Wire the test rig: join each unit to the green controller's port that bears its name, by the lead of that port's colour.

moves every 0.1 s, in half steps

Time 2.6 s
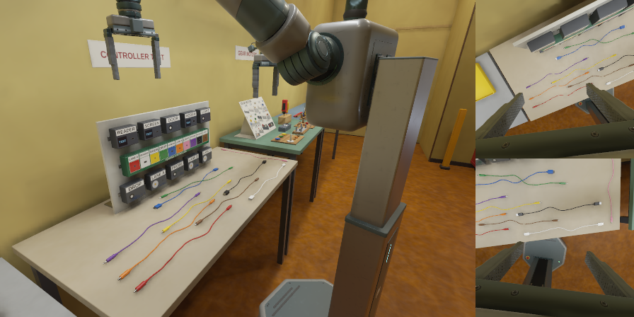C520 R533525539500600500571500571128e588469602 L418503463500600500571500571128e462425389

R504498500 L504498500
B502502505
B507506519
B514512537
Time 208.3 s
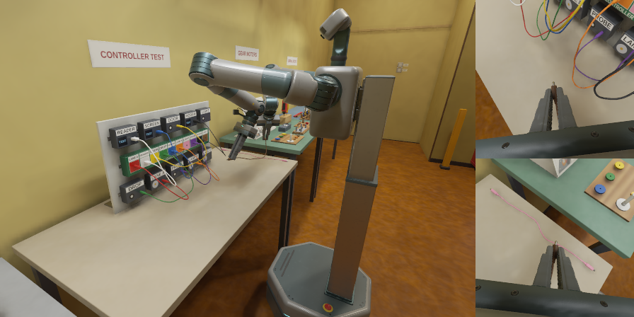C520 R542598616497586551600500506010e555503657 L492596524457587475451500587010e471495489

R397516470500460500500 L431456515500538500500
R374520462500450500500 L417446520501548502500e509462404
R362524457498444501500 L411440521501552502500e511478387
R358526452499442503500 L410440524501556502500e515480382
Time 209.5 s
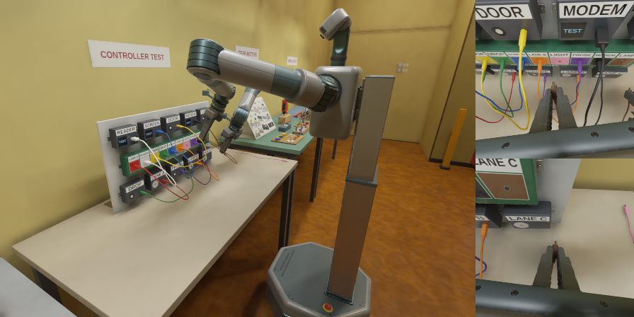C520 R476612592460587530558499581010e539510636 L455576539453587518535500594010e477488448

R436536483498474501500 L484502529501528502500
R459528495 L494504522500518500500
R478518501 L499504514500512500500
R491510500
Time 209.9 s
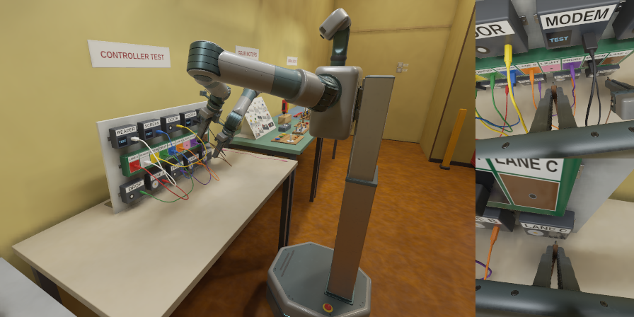C520 R467618590457587524549500587010e538515633 L452577544456587524547499588010e477489448

hold
hold
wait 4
R504496503 L504496503
hold
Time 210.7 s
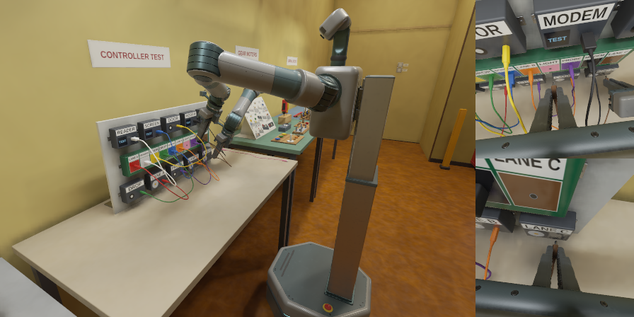C520 R466618590457587524549500587010e538515633 L452577544456587525548499588010e477490448

hold
hold
L504498500
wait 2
R501498502501498502500
R497498504
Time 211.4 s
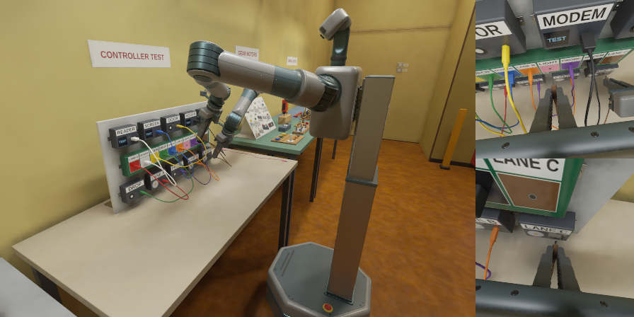C520 R466618591456587524548500587010e538515633 L452577544456587525548499588010e477490448

R494498506
R492496507
R492496507
R492496507
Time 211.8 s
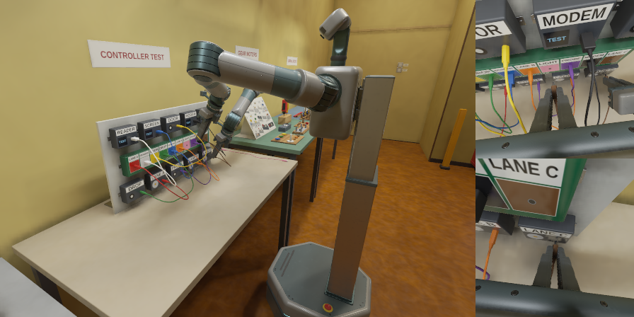C520 R465618591456586524548500588010e538515633 L453577544456587525548499588010e477490448

R489498508
R485498510e496502493
R480498513e497502495
R475498516e498504496
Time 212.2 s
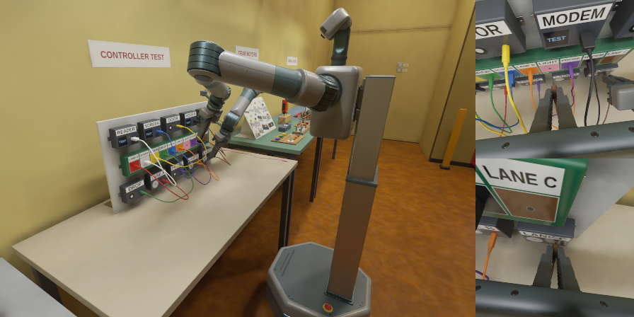C520 R463618592457587524548500588010e538515633 L453577544456586525548499588010e477489448

R471498518e501506497
R471498518e497508495 L499500503
Re498506496
hold
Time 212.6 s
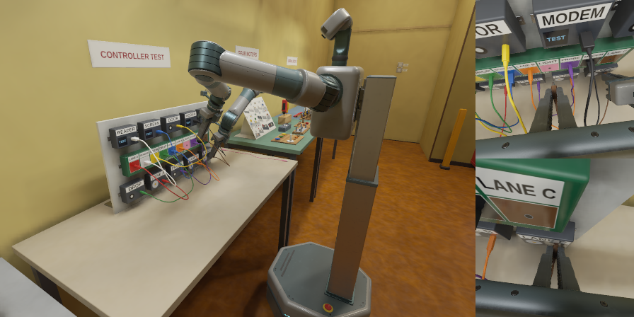C520 R462618593459588523548499588010e537515632 L453577544456586525548499588010e477490448

R487496509
R497496504
R504496500
R508496498
